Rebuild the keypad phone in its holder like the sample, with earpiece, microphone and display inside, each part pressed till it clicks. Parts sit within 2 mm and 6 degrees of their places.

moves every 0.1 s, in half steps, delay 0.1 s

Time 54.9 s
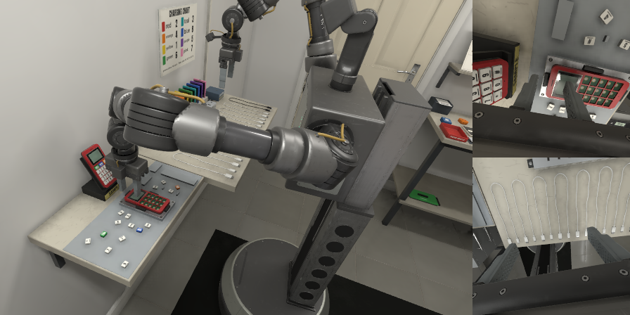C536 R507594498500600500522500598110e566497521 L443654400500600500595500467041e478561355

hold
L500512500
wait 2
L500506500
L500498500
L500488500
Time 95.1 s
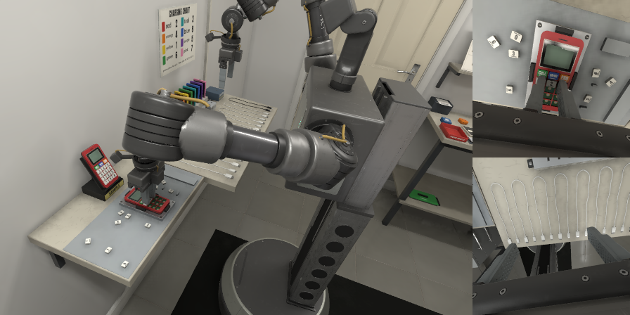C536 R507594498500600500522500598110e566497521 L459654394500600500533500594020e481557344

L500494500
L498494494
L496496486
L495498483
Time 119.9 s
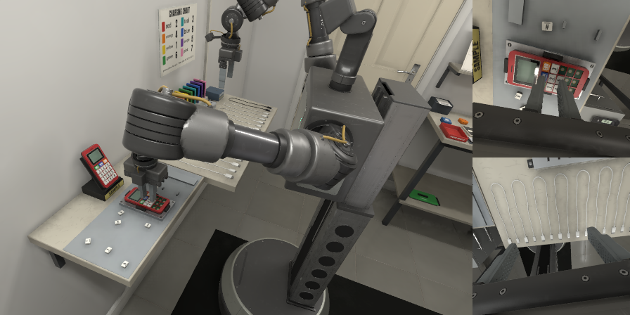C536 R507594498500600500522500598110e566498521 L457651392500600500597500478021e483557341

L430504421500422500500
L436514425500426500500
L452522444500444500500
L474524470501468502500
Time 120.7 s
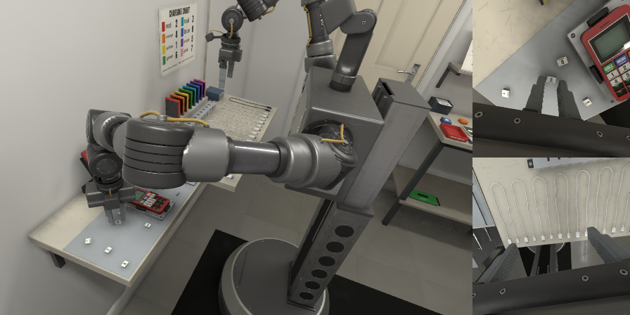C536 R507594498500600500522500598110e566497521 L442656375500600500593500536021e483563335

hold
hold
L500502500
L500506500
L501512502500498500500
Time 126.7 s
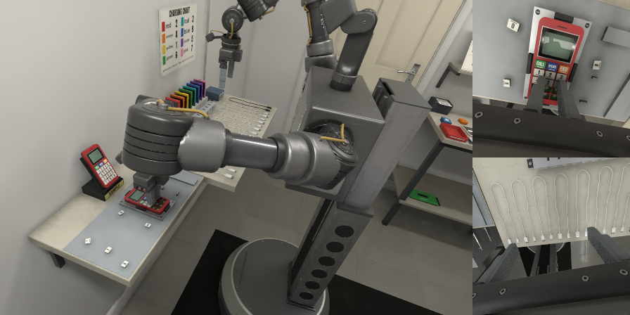C536 R507595498500600500522500598110e566497521 L462654394500600500533500595020e481561341

L491482478
L482490458
L470498430
L460500406e526500443
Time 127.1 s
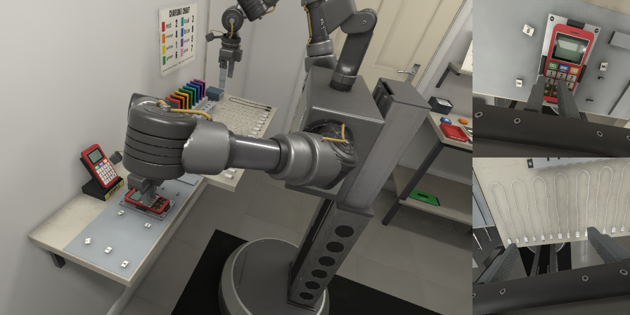C536 R507594498500600500522500598110e566497521 L459651386500600500533500595020e484561335

L452500392e529502440
L450500389e528502444
L452502392
L458506401
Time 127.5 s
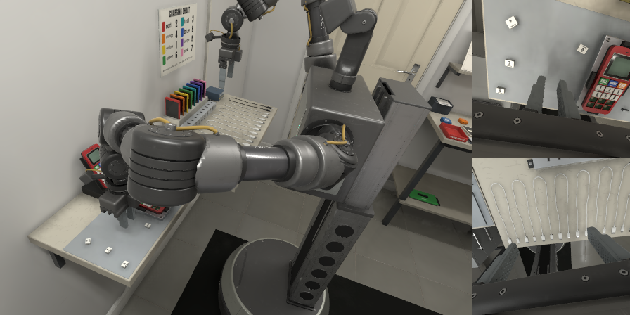C536 R507594497500600500522500598110e566497521 L449652364500600501533499595020e490561323

L468514425
L479522450
L488522477
L495516493
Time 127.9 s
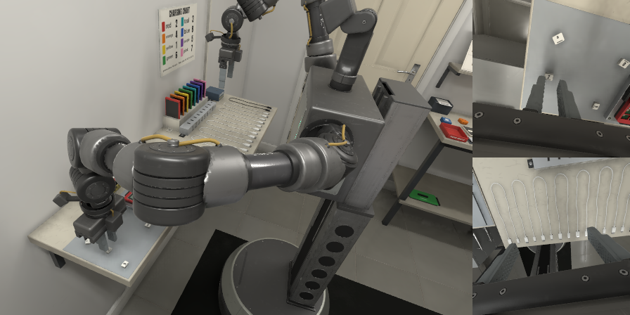C536 R507594497500600500522500598110e566497521 L444655352500600501533499595020e491564320

hold
hold
hold
hold
L500502500
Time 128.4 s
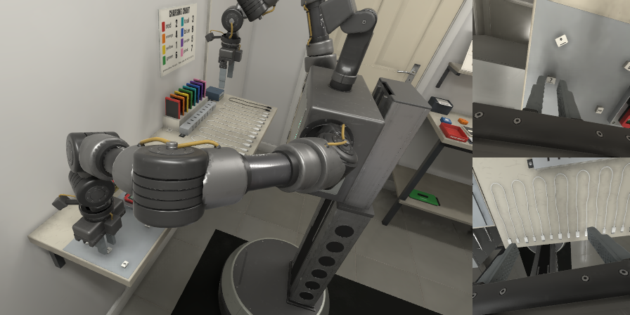C536 R507594497500600500522500598110e566497521 L444656352500600500533500595020e491565320

L500506500500498500500
L502512499
L502516499
L500512500
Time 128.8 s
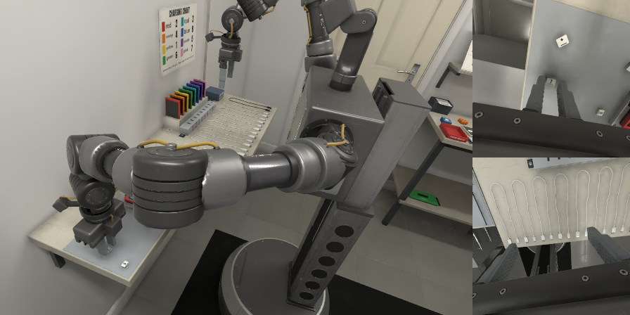C536 R507594498500600500522500598110e566497521 L444658352500600500532500595020e491566320

L500508500
hold
hold
hold
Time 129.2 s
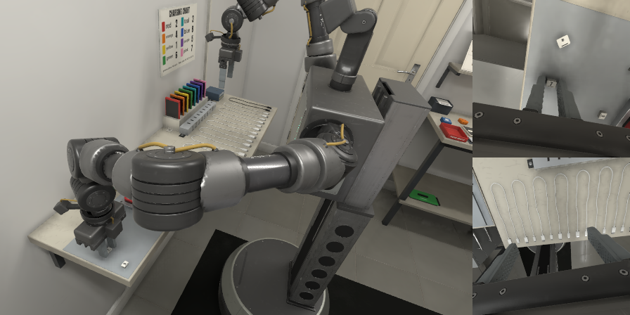C536 R507594498500600500522500598110e566497521 L444659352500600500532500595020e490567320

L500500500500500500491
hold
hold
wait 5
L505494507
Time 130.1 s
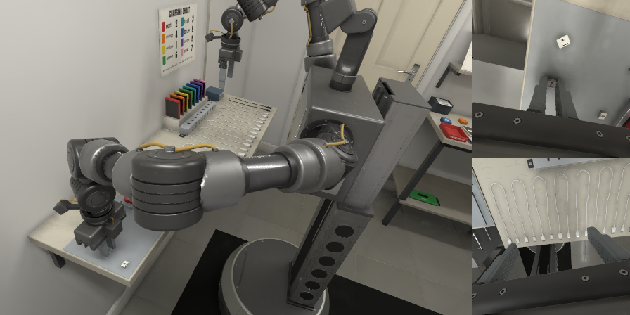C536 R507594498500600500522500598110e566497521 L444660352500600500532500595014e490567320

L509484516
L522468541
L537458567
L552462591e491466530
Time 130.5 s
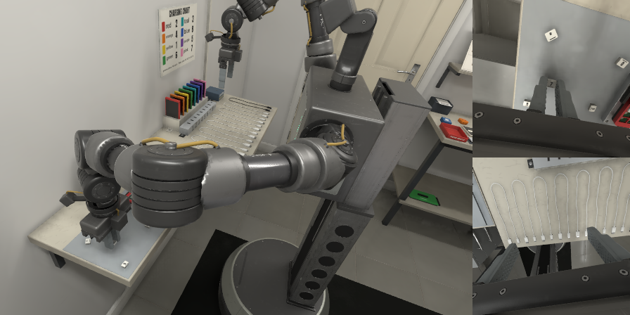C536 R507594497500600500522500598110e566497521 L448654360500600500532500595014e490564321

L559474603499500498500e482470545
L561486607e476484551
L557496602e473494555
L544504579
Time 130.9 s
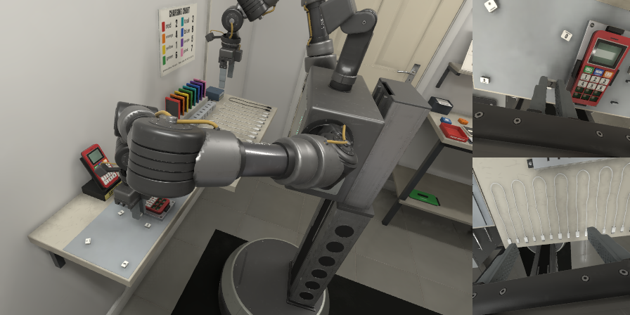C536 R507595498500600500522500598110e566498521 L460651381500600499532501595014e486559331

L530506555
L516508528
L507508510
hold
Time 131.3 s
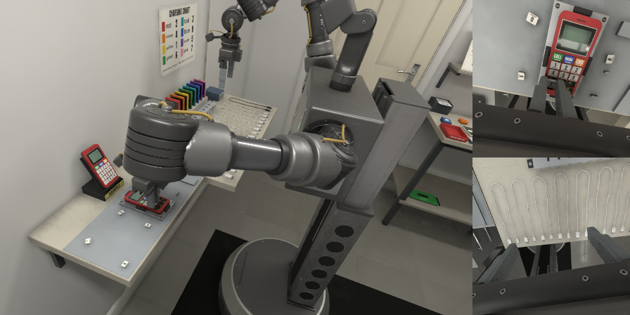C536 R507594498500600500522500598110e566497521 L464652388500600500532500595014e484560336

hold
L500500500500502500500
hold
hold
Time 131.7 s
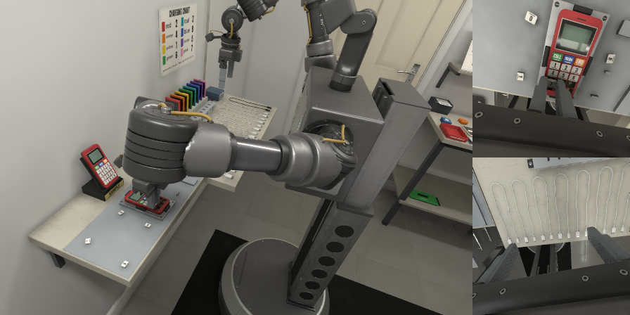C536 R507594498500600500522500598110e566497521 L464652388500600500533500595014e484560336

L500502500
L500504500
L500508500
L500512500
L500510500
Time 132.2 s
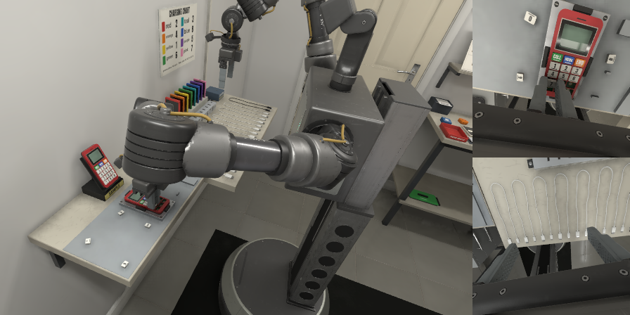C536 R507594498500600500522500598110e566497521 L464653388500600500533500595014e483561336

L500508500
hold
hold
hold
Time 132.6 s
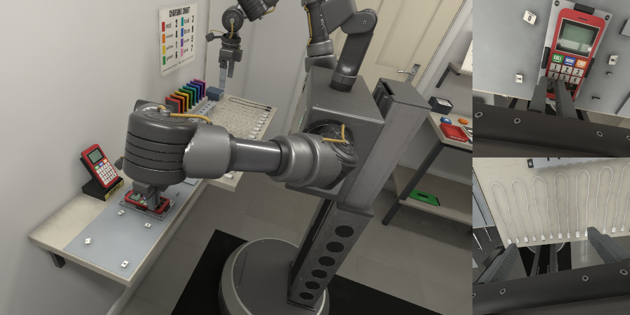C536 R507594498500600500522500598110e566497521 L464654388500600500532500595014e483562336

L500502500499500498506
L500500500
hold
hold
L498498501
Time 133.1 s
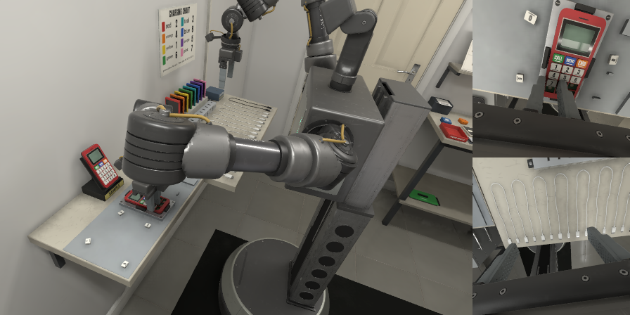C536 R507594497500600500522500598110e566497521 L464654388501600500532500595020e483561336

L498494501
L498494494
L497494488
L495498483
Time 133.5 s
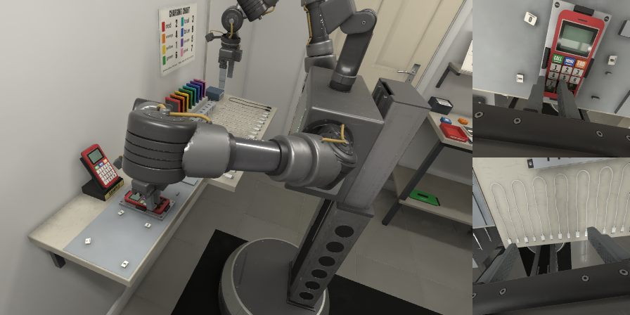C536 R507594498500600500522500598110e566497521 L464653388501600500533500595020e484561335

L495502483
L498508490
L499512498
L500512500
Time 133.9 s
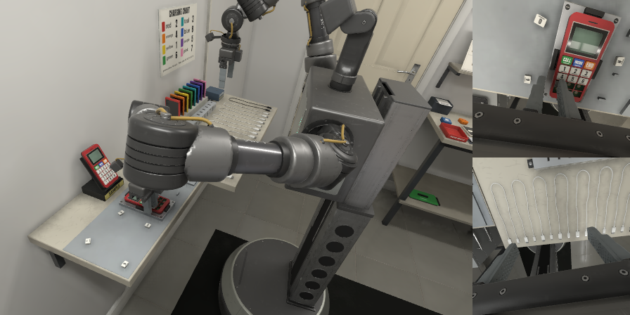C536 R507594497500600500522500598110e566497521 L463654385501600500532500595020e484562333

L500514500
L500514500
L500514500500502500500
hold
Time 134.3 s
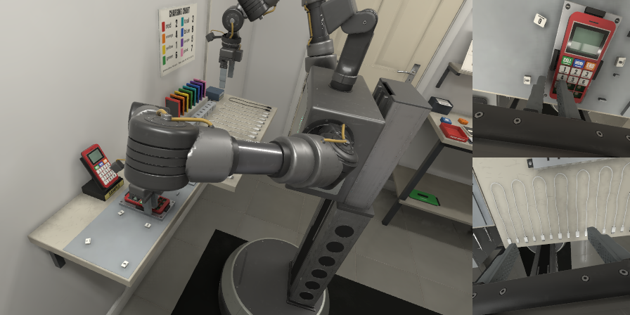C536 R508594498500600500522500598110e566497521 L463654385500600500532500595020e484562333

hold
L500506500
L500498500
L499490498
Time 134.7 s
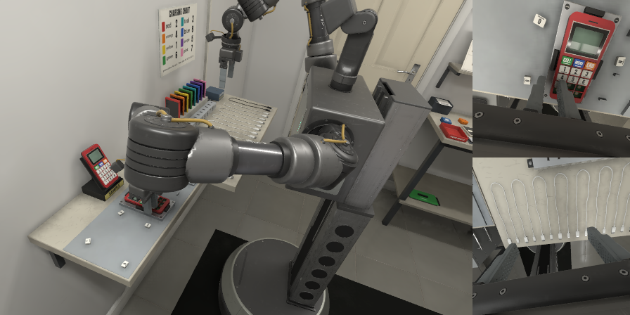C536 R507595498500600500522500598110e566498521 L463654385500600500533500594020e484562333

L499482494
L498484470
L494492444
L487498408500502500500e536500432
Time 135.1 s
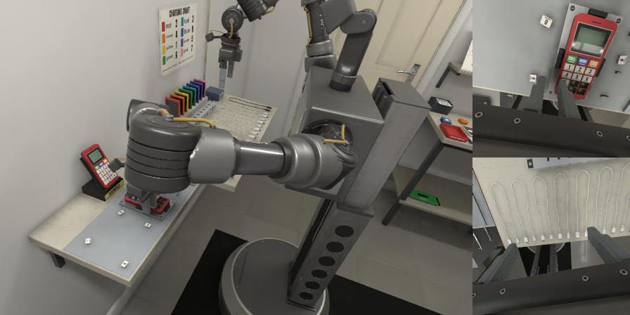C536 R507594498500600500522500598110e566497521 L462651380500600500533500594020e487561328

L483500379e550500418
L482502366500502500500
L485504372500502500500
L488512394
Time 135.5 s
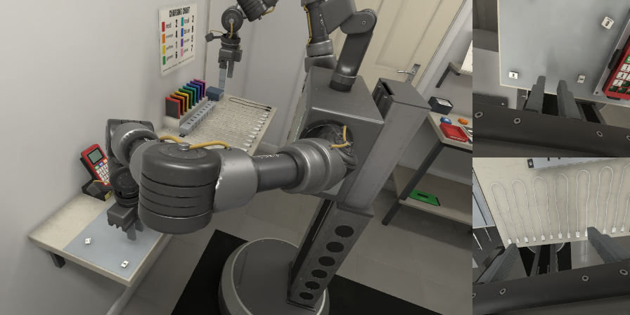C536 R507594497500600500522500598110e566497521 L459652354501600500535499594020e497563312

L489520424498502501500
L494524461
L498518486
L499510498
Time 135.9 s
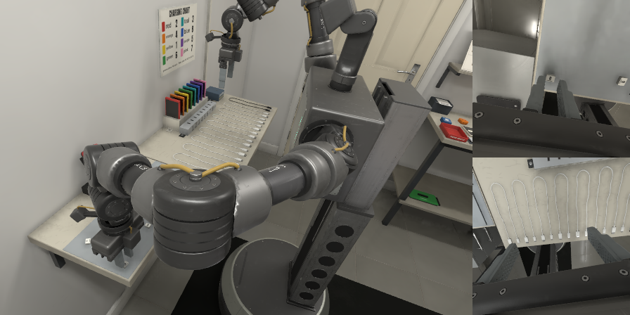C536 R507594497500600500522500598110e566497521 L457656344500600500536500593020e501566307

hold
hold
hold
L500502500
L500504500
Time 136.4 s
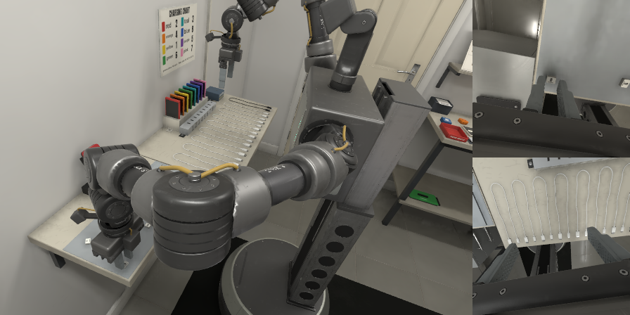C536 R507594497500600500522500598110e566497521 L457657344500600500536500593020e501566307

L500510500
L500514500500498500500
L500514500
L500508500
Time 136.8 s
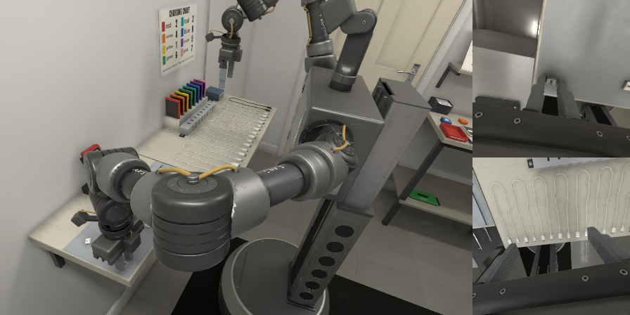C536 R507594497500600500522500598110e566497521 L457659344500600500535500594020e500568307

L500504500
hold
L500500500500500500491
hold
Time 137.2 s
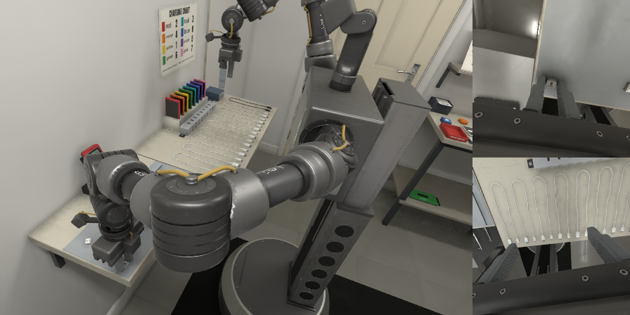C536 R507594498500600500522500598110e566497521 L457659343500600500535500594018e500568307

hold
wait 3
L502494506
L504488516
L506474541
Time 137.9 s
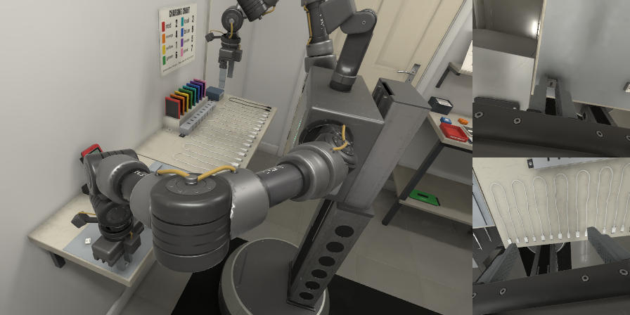C536 R507594497500600500522500598110e566497521 L457659344500600500535500594014e500567308

L511460567e482468529
L516460593e470464547
L519468611500498500500e462468560
L521484620
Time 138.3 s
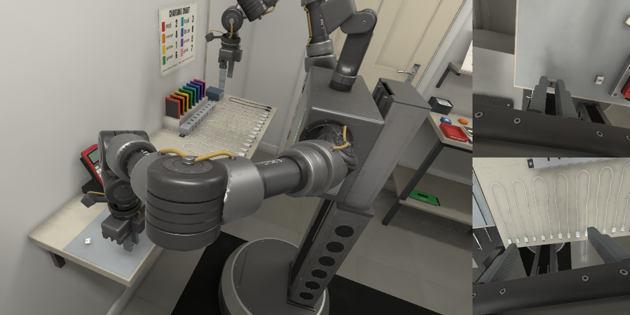C536 R507594497500600500522500598110e566497521 L460652359500600500535500594014e494561317

L521494620502498499500
L520500613
L518500603502498499500
L514504579
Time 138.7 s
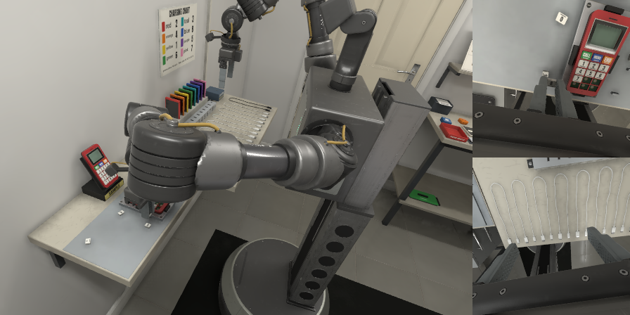C536 R507594497500600500522500598110e566497521 L464651383500600500533500594014e485560332

L509506553
L505508526
L501508508
L500504500
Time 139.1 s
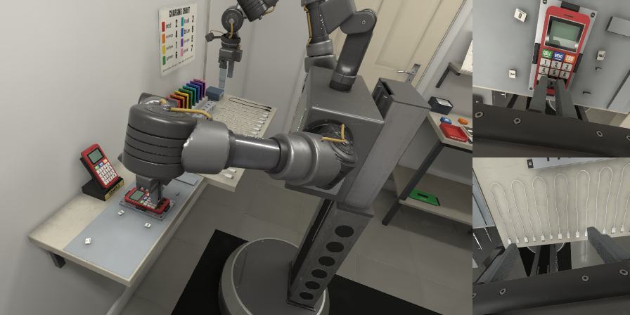C536 R507594498500600500522500598110e566497521 L466652392500600500533500594014e483561338

hold
hold
L500502500
L500504500
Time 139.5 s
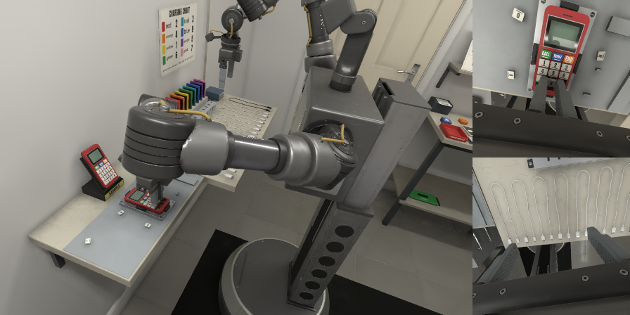C536 R507594498500600500522500598110e566497521 L466652392500600500533500594014e483561338

L502510499
L502512499e498500505
L500510500
L500506500
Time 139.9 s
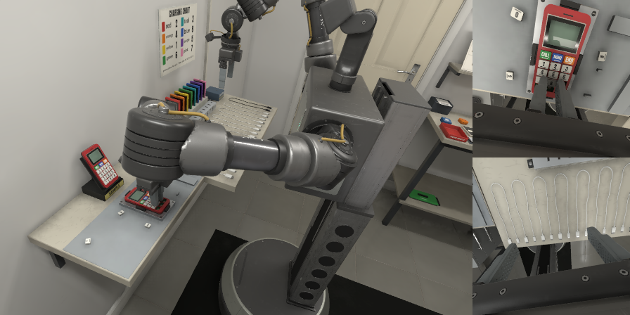C536 R507594497500600500522500598110e566497521 L466654392500600500533500594014e482561339

hold
hold
hold
L500502500499500498506
L500500500
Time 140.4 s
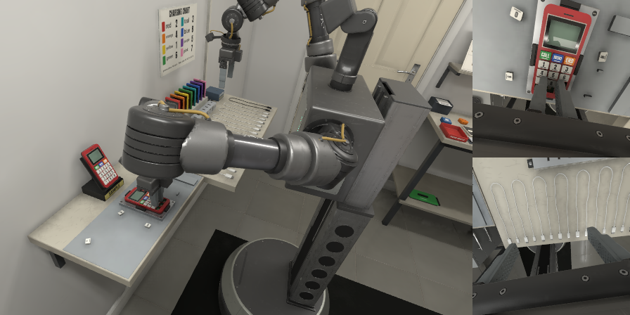C536 R507594498500600500522500598110e566497521 L466654392500600500533500594014e482561339

L500500500500500500500
hold
L500496500
L500494500
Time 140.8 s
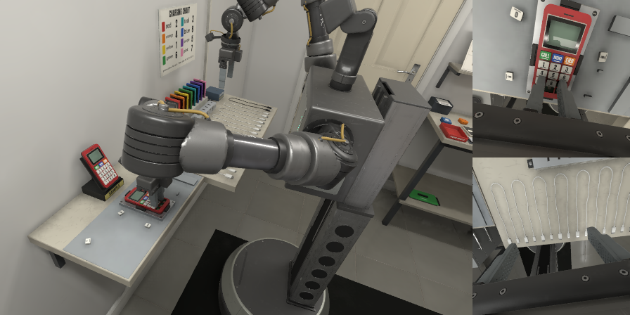C536 R507594498500600500522500598110e566497521 L466654392500600500533500594020e482561339

L498494494
L496496486
L493498483
L494502485
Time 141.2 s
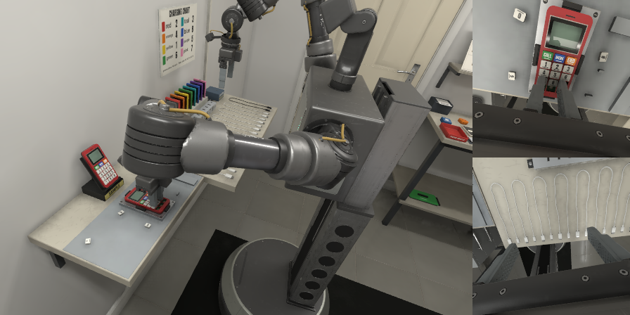C536 R507594498500600500522500598110e566497521 L465653391500600500533500594020e483561337

L496508491
L499512498
L500512500
L500514500
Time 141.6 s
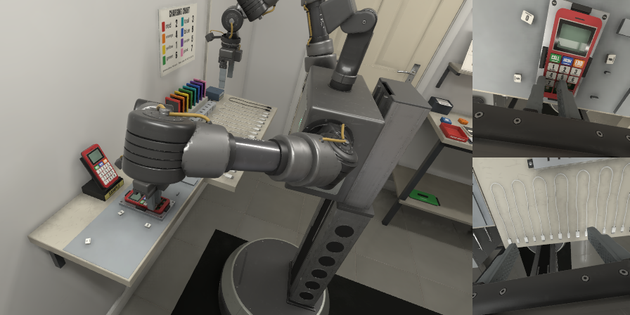C536 R507594498500600500522500598110e566497521 L464654389500600500533500594020e483561336

hold
hold
hold
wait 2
L500508500
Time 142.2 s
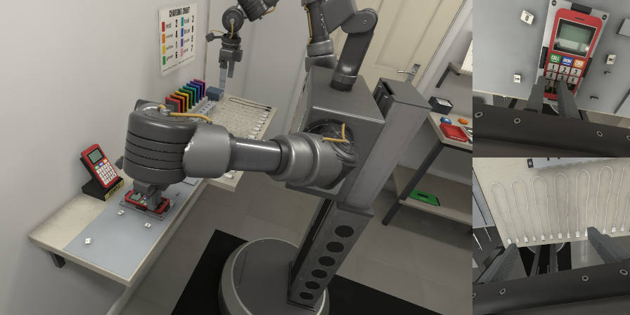C536 R507594498500600500522500598110e566497521 L464654389500600500533500594020e483562336

L500502500
L500492500
L501482497500500500497
L500482489500498500500
L500490474
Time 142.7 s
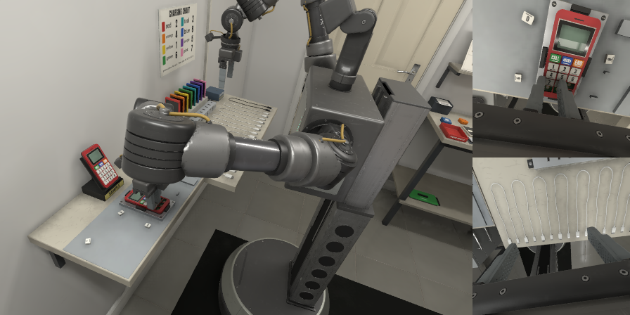C536 R507595498500600500522500598110e566497521 L464652389500600500533500594017e484560335

L497500451500494500500
L495506437500494500500
L495516441500494500500
L496524456
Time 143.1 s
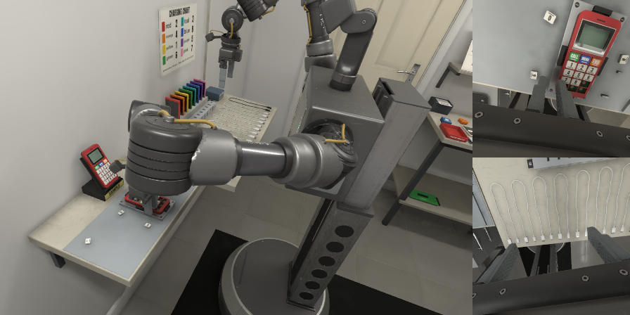C536 R507594498500600500522500598110e566497521 L463652379500600500529500596017e488562326

L499522477
L499514492498498501500
L500506500
hold
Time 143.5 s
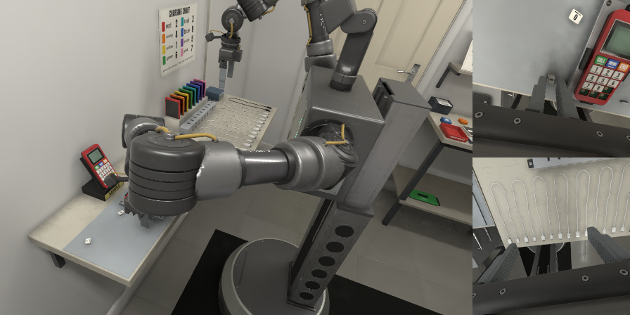C536 R507594498500600500522500598110e566497521 L463656374500600500528500596017e488564324

hold
hold
L500502500
L500506500
L500512500
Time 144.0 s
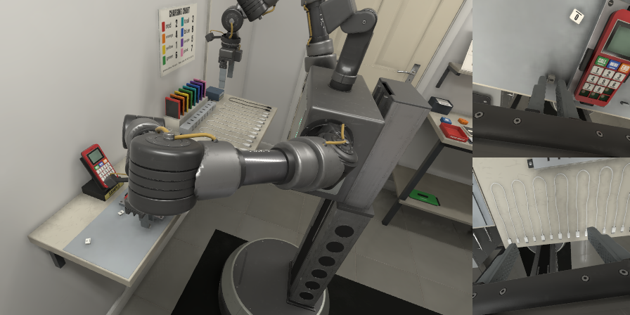C536 R507594498500600500522500598110e566497521 L463656374500600500527500596017e488564324

L499516498
L499514498e498500505
L500508500e499498503
L501502502
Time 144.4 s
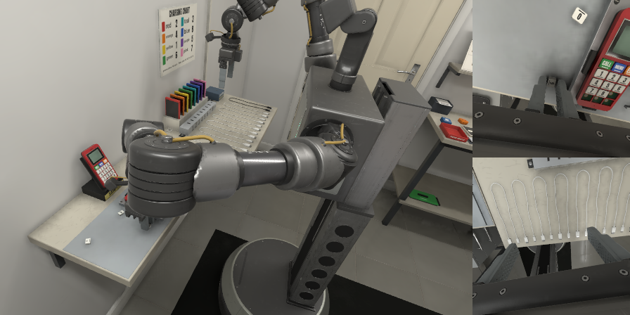C536 R507595497500600500522500598110e566497521 L463659374500600500527500596017e488565325

hold
hold
L500500500500500500492
hold
L500500500
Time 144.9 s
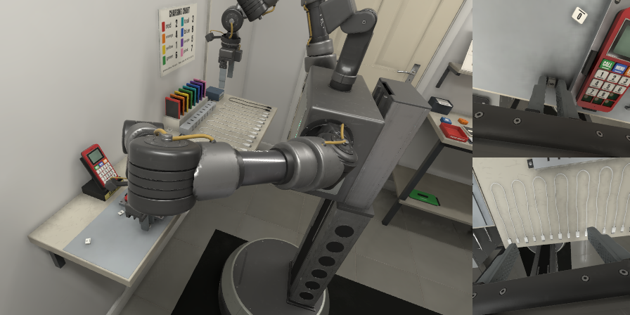C536 R507594497500600500522500598110e566497521 L463659374500600500527500596012e488565325

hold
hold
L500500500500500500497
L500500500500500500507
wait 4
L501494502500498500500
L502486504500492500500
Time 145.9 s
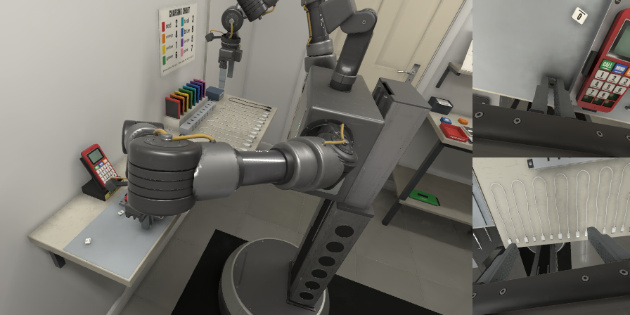C536 R507594497500600500522500598110e566497521 L463659374500600500527500596011e488565325

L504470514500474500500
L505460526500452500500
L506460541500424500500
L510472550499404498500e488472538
